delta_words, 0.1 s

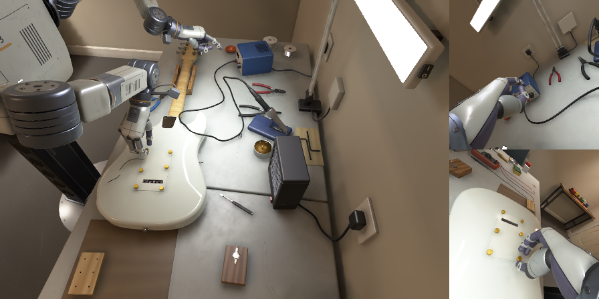R -247 621 491, 0 100 -1, -35 0 -94, 19, tips 15 29 125, 24 63 125, 6 64 126, -10 40 66, -21 39 60. L -79 579 938, 36 93 9, -90 37 -22, 0, tips 33 -78 94, 29 -110 121, 5 -40 64, -10 -37 59, -22 -37 54. Base. Camera 716, 0 79 61, 100 0 0

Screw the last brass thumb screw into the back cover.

R left 1 down 1 away 1 ccw 25 open 1t500500500i500500501m500500500r500500500l500500500 L right 0t500500500i500500500m500500500r500500500l500500500 B500500500
